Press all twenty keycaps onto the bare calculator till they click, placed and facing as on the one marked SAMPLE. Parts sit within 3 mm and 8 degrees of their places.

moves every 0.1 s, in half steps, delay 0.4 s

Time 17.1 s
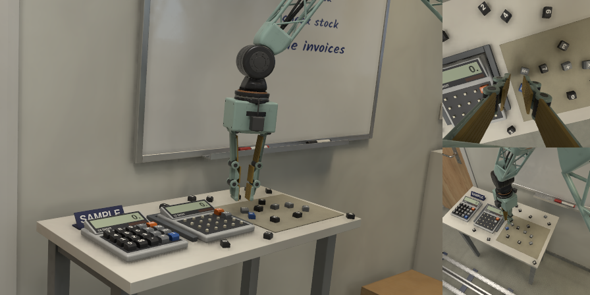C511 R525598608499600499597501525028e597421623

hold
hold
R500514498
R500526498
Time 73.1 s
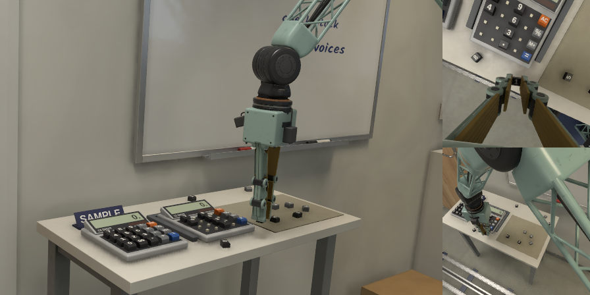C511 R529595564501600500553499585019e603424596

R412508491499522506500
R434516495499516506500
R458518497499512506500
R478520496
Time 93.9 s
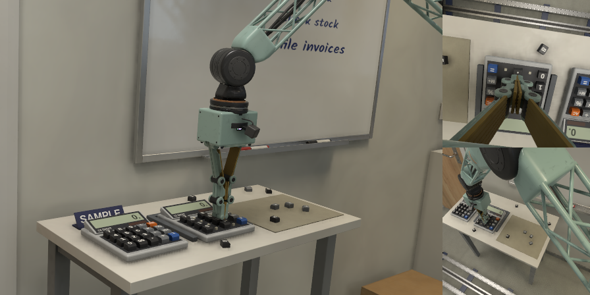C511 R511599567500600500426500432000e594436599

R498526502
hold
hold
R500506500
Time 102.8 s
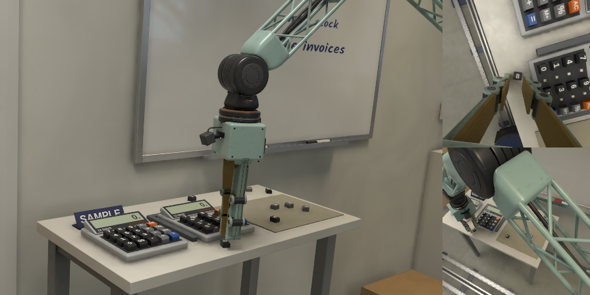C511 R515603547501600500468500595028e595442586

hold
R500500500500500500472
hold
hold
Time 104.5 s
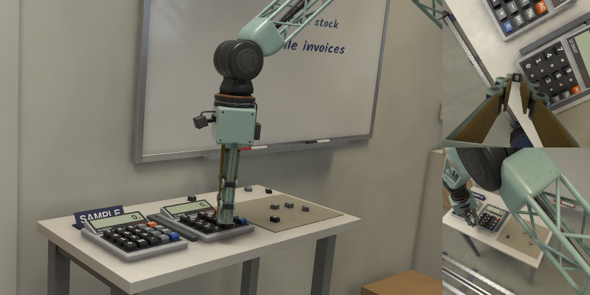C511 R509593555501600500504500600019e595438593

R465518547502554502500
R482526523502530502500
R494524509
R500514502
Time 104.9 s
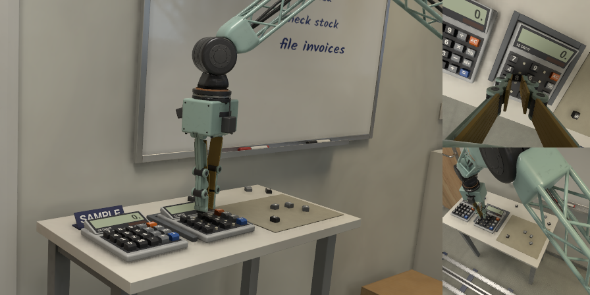C511 R497593571501600499564500577019e589442602

hold
R500500498
hold
hold
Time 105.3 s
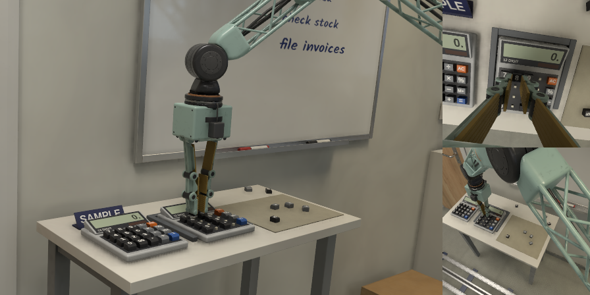C511 R495598574501600500573500568019e586445604

hold
R500502500500502500500
R500504500
R500508500
R500510500
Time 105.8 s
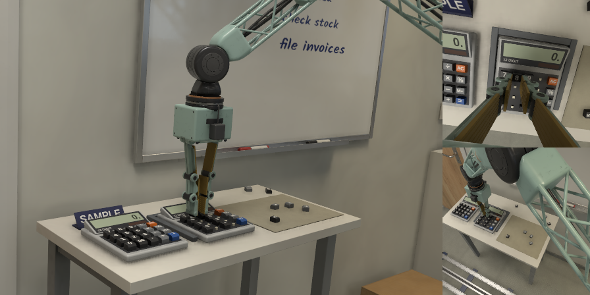C511 R495598574500600500573500568019e587445604

R500508500
hold
hold
R500502500500500500510
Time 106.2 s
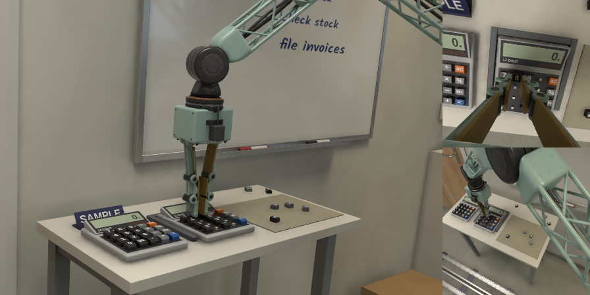C511 R495599574500600500574500567019e586446603

R500502500500500500509
hold
hold
hold
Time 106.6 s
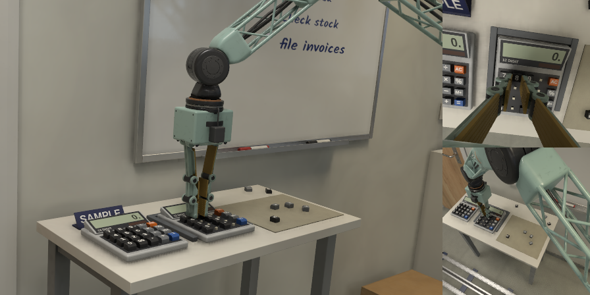C511 R495600574500600500574500567019e586446603

hold
R500490500
R500466500
R514454511500496500500
R542462530500488500500
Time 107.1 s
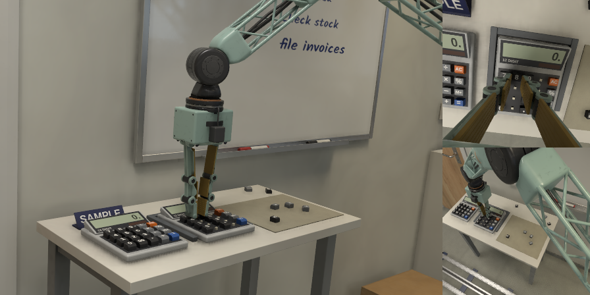C511 R495600574500600500574500567027e586446603

R570484551500478500500
R592492565500472500500
R605496571500468498500
R609502574501468496500
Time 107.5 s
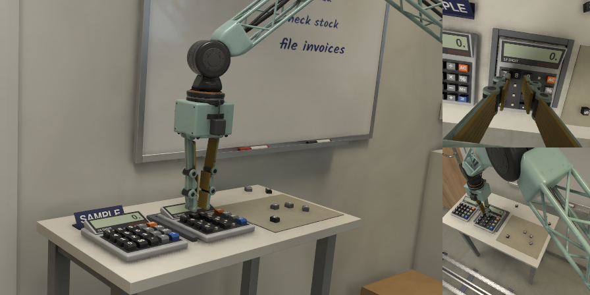C511 R497593575500600500572500569028e590438605

R609506576501468496500
R609508576503468494500
R607510575503466494500
R605514575503468494500
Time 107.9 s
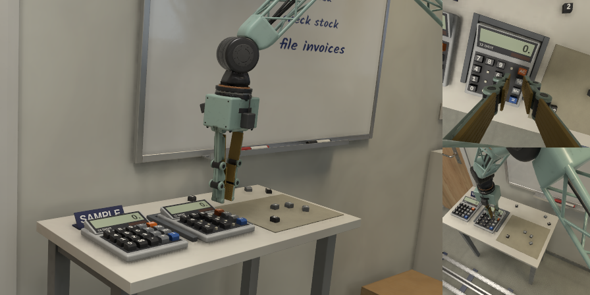C511 R516592589498600499557502582028e599422613

R607516575503468494500
R609516576503468494500
R603520571503468494500
R594522565503470496500
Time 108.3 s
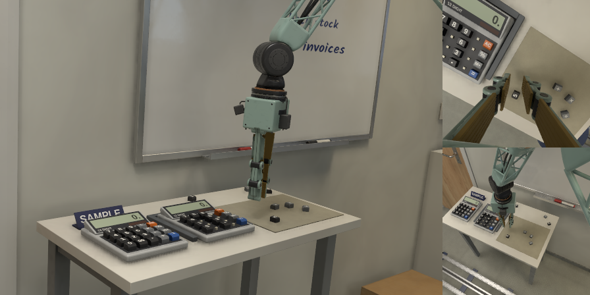C511 R538594604498600499536502593028e606411621

R576524552503476496500
R552524537503484496500
R529518521503492494500
R511510508
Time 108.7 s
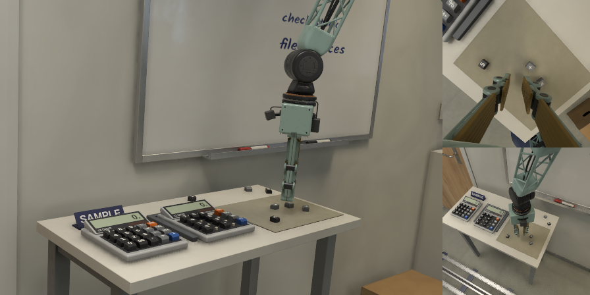C511 R560597619498600499514501599028e610405629

hold
hold
R500500500
R500506500500500500500
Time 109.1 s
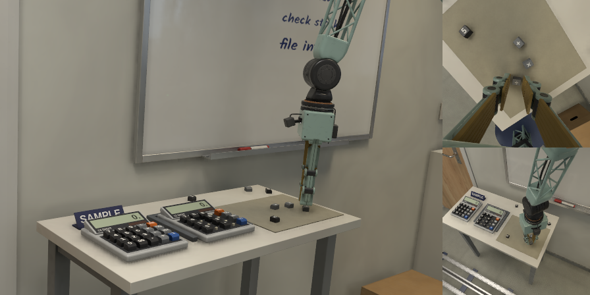C511 R570601626499600499503501600028e609405632

R500516498
R500520498
hold
hold
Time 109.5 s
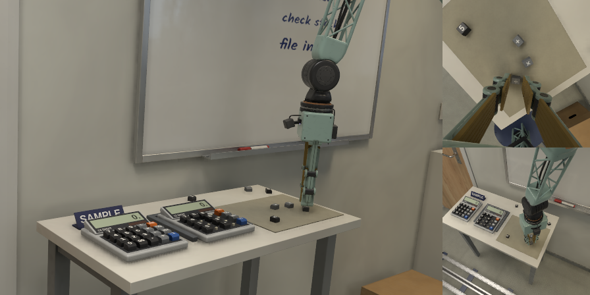C511 R570602626500600500503500600028e609406631

hold
hold
R500500500500498500472
hold
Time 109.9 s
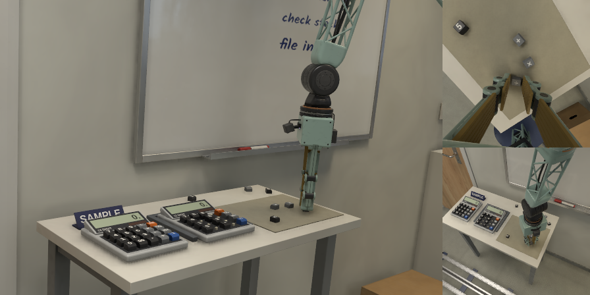C511 R570604626500600500503500600028e607408631

R500500500500500500500
hold
hold
hold
R500496500
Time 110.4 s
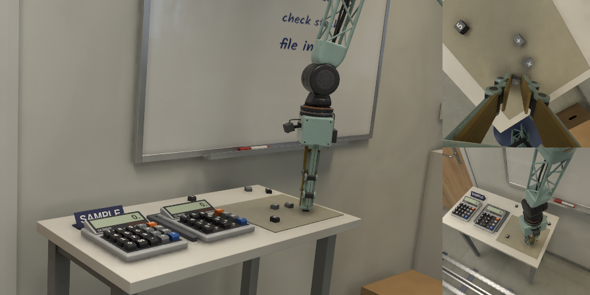C511 R570604626500600500502500600019e607408631

R498476500
R494454497500496500500
R472450483500470500500
R443464466500442498500
R421480452500422498500
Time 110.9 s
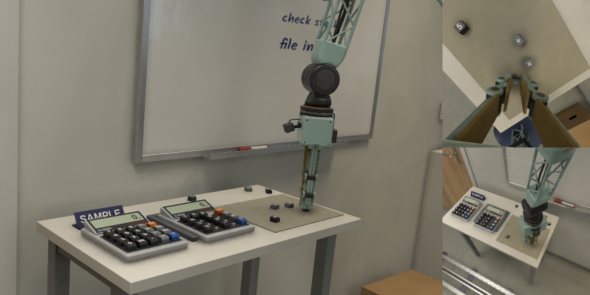C511 R570604626500600500503500600019e608406631

R414488447500414500500
R410492444500410502500
R410494444497410504500
R408496445497410504500
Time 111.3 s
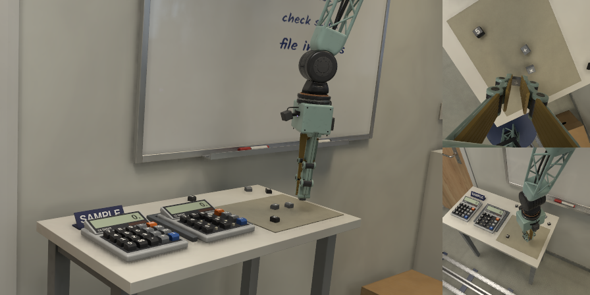C511 R563595621501600500476500597019e611404628

R410496446497410504500
R410500444497410504500
R412502444497410504500
R412504444497412504500
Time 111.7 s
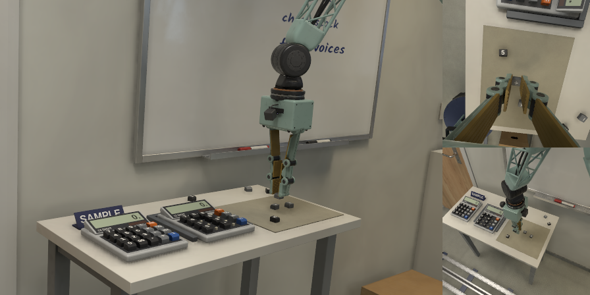C511 R544593610502600501422501563019e606411622

R410504444497410504500
R410506446497410504500
R414506448497414506500
R432516458497434506500
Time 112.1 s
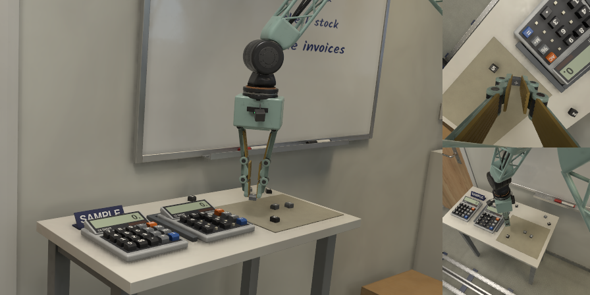C511 R526592599502600501400502502019e599421616

R456524472497456506500
R478528488497478506500
R492522497
hold
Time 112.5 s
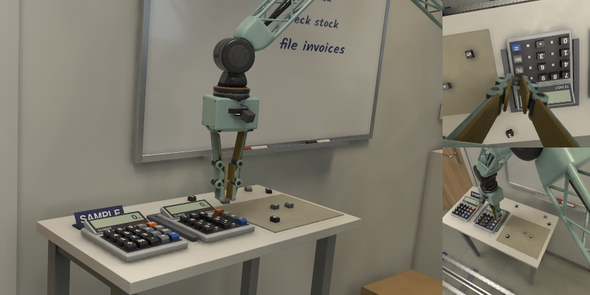C511 R508593588502600501418502443019e592433610

R502504502
hold
hold
R500502500
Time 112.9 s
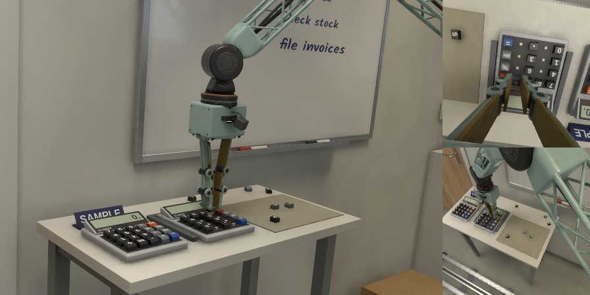C511 R504598585500600500427500432019e590436610

R500504498
R500508498
R500510500
R500508502
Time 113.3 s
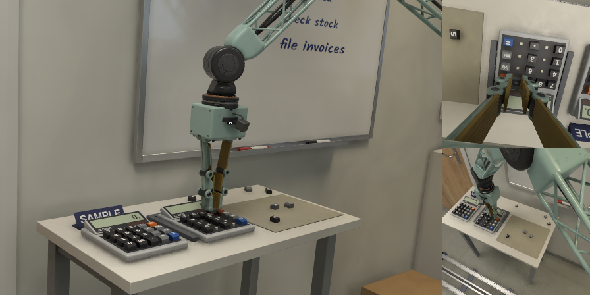C511 R504598585500600500427500432019e590436610

hold
hold
R500502500500500500510
R500502500500500500509
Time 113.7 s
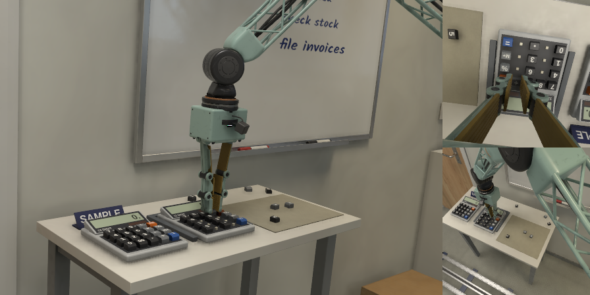C511 R504600585500600500427500432019e589437610

hold
hold
R502490500
R502468500
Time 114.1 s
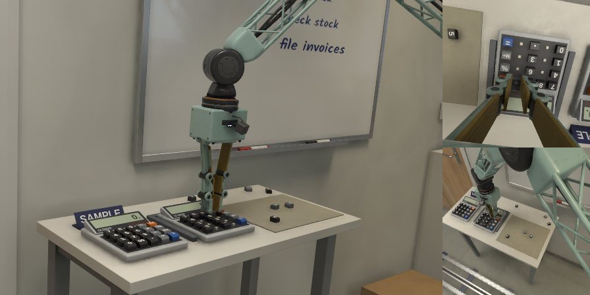C511 R504599585500600500427499432028e589437610

R512454510500512500500
R535462530500532500500
R562482551500554498500
R580492567500570498500
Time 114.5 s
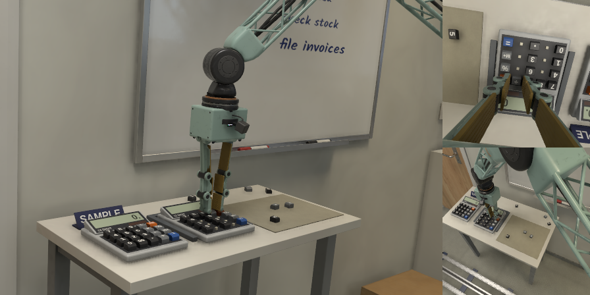C511 R504597585500600500427499432028e590435610

R589500574500578498500
R594506579500580498500
R592510579501580496500
R592512579501582494500
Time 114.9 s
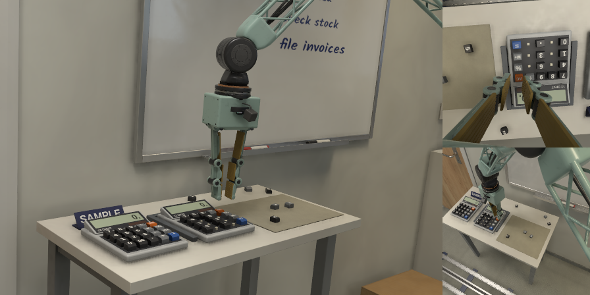C511 R515592594499600500408499461028e597424615

R592516579501582494500
R594518577501580496500
R589522574503578496500
R581524569503572494500
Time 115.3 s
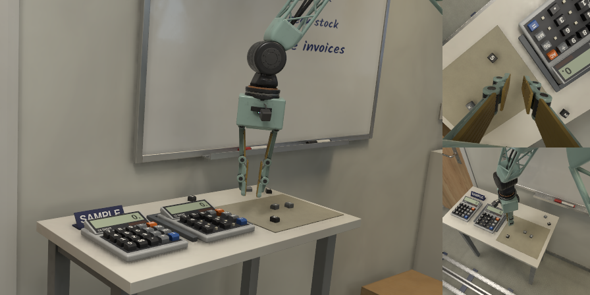C511 R534594611498600499402498519028e603413624

R565526556503558494500
R546524540501540496500
R525518521501522496500
R509510508503508496500
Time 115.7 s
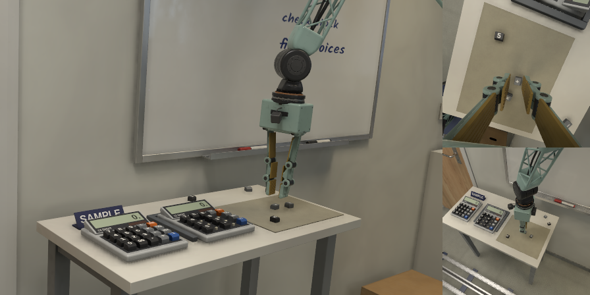C511 R553598626498600499427499568028e607408633

hold
hold
hold
R500512500
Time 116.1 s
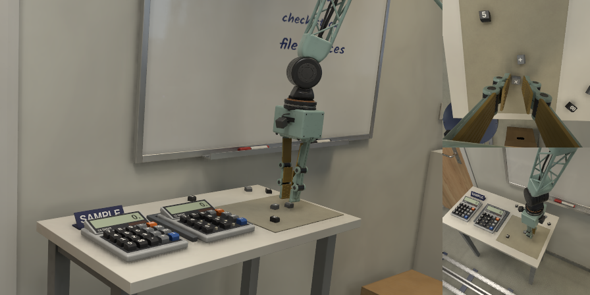C511 R559602631500600499442500581028e606408636

R500520500
R500518500
R500506498
hold
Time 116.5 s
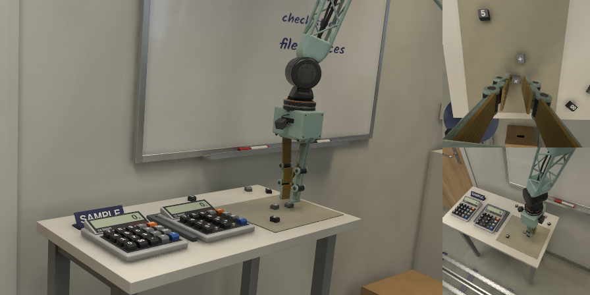C511 R559602631500600500442500581028e605409636

hold
R500500500500500500472
hold
hold
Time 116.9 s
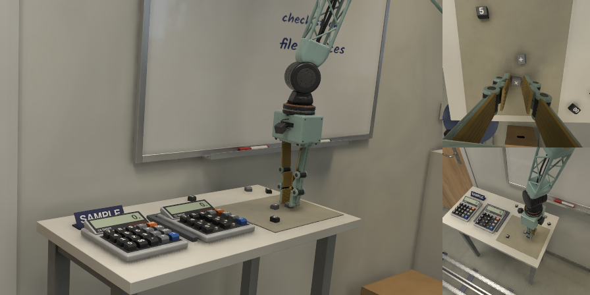C511 R559604631500600500442500581028e604411636

hold
hold
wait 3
R500496500
R500476500
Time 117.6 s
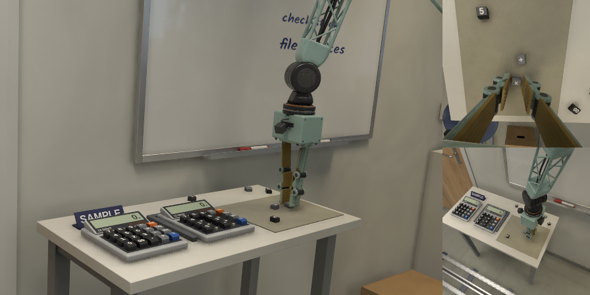C511 R559604631500600500442500581020e604411636

R496454497500498500500
R479450478500480500500
R455464456500458500500
R433478431500436498500
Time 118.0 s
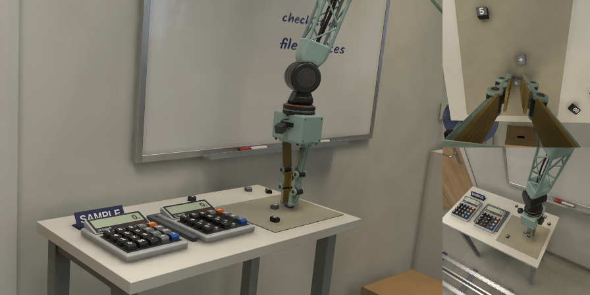C511 R559604631500600500442500581019e605409636

R419486419500424500500
R413490414500420502500
R413492414497418504500
R416496412497418504500
